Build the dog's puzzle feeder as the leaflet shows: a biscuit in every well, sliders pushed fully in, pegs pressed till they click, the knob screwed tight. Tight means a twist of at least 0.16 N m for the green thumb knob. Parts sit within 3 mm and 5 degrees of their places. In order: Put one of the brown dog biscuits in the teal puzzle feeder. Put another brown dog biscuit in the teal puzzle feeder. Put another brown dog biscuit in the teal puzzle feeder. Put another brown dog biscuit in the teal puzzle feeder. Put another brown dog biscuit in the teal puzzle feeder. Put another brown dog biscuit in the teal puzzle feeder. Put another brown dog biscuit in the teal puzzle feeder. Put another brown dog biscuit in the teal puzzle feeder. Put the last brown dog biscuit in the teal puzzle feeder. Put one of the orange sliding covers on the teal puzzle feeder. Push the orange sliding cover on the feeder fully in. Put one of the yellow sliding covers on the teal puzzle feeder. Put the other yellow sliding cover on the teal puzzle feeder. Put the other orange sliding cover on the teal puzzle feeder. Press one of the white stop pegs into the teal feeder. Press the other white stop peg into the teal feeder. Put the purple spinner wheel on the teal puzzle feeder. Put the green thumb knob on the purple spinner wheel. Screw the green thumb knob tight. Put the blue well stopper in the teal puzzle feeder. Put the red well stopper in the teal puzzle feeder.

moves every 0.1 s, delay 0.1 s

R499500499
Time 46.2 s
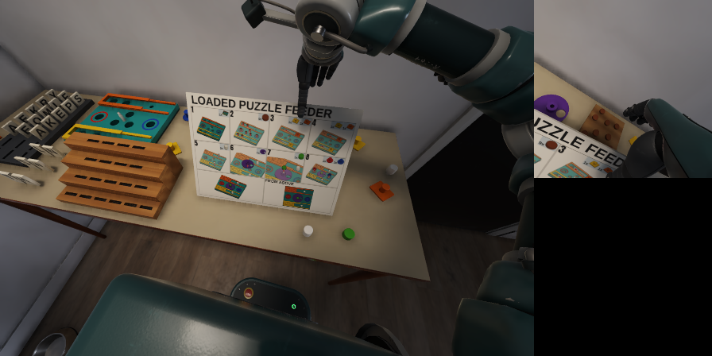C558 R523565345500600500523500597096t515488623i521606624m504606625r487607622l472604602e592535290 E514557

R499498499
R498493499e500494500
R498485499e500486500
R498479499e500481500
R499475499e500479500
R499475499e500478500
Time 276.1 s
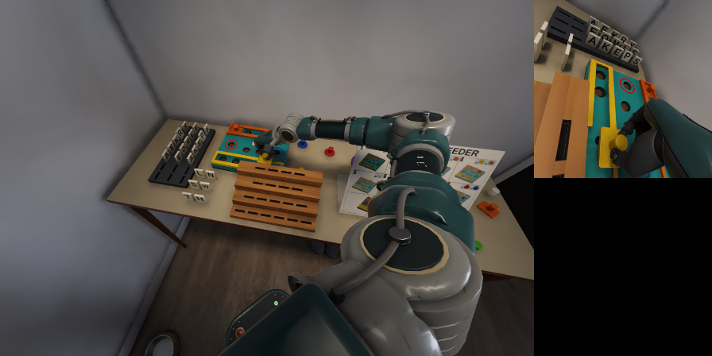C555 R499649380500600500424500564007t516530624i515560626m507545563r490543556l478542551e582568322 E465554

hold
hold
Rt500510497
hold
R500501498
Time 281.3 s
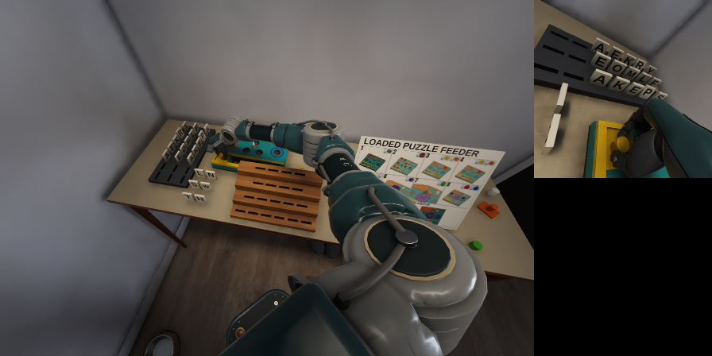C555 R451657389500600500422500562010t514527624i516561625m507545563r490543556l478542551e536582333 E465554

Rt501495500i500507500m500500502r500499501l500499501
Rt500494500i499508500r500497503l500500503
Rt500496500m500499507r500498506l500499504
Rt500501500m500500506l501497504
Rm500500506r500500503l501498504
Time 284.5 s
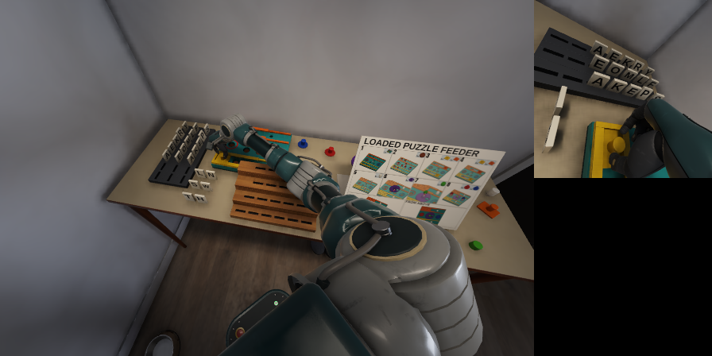C555 R451652389500600500422500562019t515523624i515571625m507544574r490540566l479539559e531605319 E466554

R520476496500504500500
R532483494500505500500
R543489492500505500500
R550493491499506500500
R553496491499507500500
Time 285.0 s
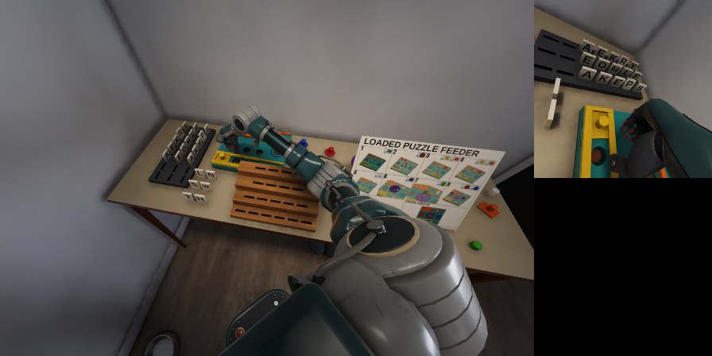C555 R467642387500600500427500568021t515522624i515572625m507544574r490540566l479539559e545605318 E466554

R553497491500508500500
R553498491500508500500
R553499491500508499500
R553500490500508499500
R553500490500508500500
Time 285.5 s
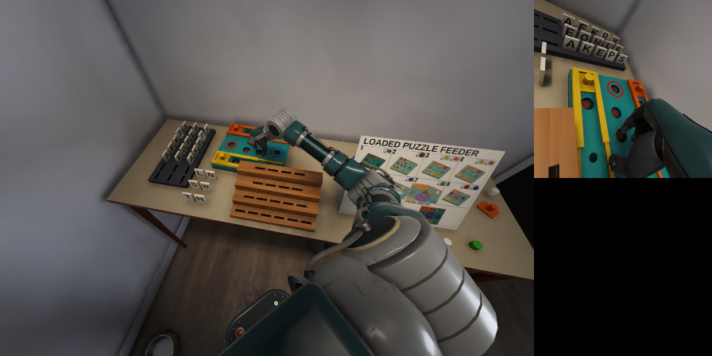C555 R496641383500600500438500579021t515522624i515572625m507544574r490540566l479539559e570603310 E465554

R553501491500508500500
R553502491499507500500
R553503491499507499500
R552504491500507499500
R549507491500506500500
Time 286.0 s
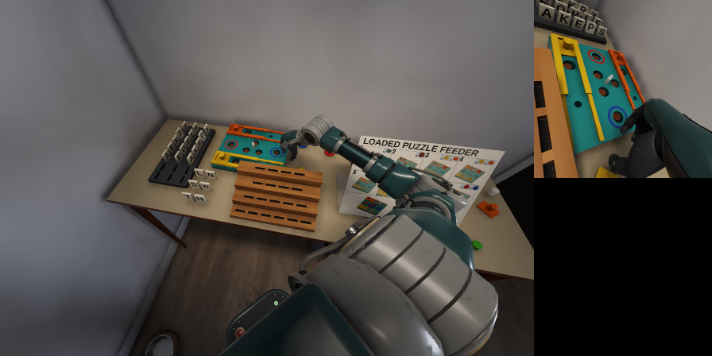C555 R525643379500600500450500587021t515522624i515572625m507544574r490540566l479539559e592593299 E466554

R544510492500505500500
R532511494500504499500
R519510496500503499500
R508505497
hold
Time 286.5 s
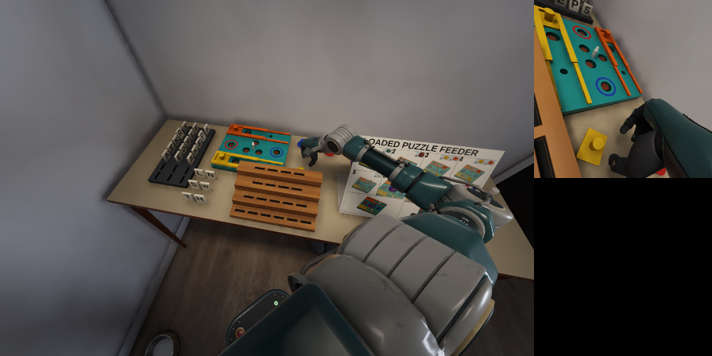C555 R543648376500600500457500590021t515522624i515572625m507544574r490540566l479539559e602588289 E465554

hold
R499500499
hold
R499500499
R497506498
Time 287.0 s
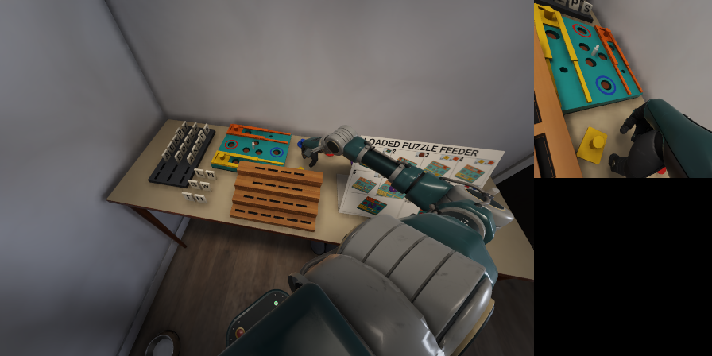C555 R543648376501600500457501590021t515522624i515572625m507544574r490540566l479539559e602588288 E466554

R494513498500500501500
R491520498
R490523498
R493521498
R496517498
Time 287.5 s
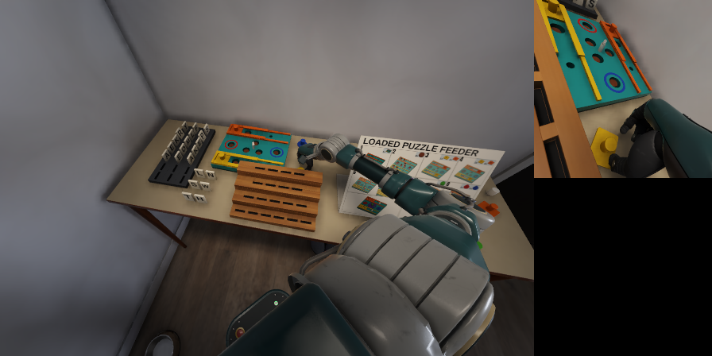C555 R539658376500600499457500590021t515522624i515572625m507544574r490540566l479539559e599593289 E465554

R499514498
R499513498
R500507499
hold
hold
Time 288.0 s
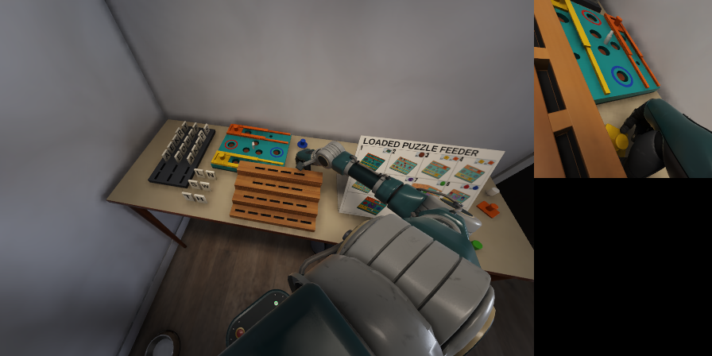C555 R539664376500600500457500590021t515522624i515572625m507544574r490540566l479539559e596598288 E466554

Rt500503500i500497500
Rt500505500i500495500
hold
Rt500504500i500495500
Rt500504500i500495500
Ri500495500
Rt500504500i501495500
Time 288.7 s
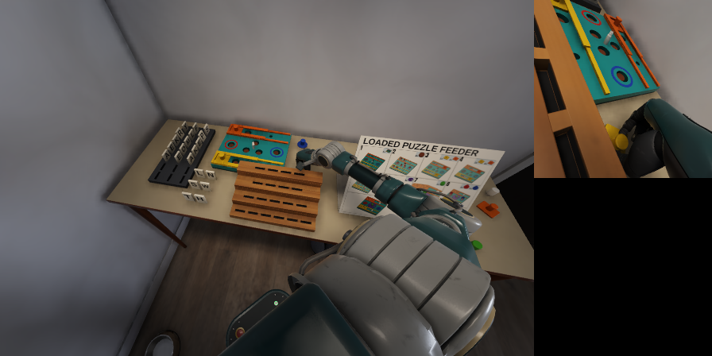C555 R539664376500600500457500590012t515527624i515566625m507544574r490540566l479539559e596598288 E466554

Rt500504500i501495500
Rt500501499i500497499
Rt500505499i500494498m500500499r500500499l500500499
Rt501510497i502490496m500500497r500500497l500500497
Rt501511497i502490497l501500497
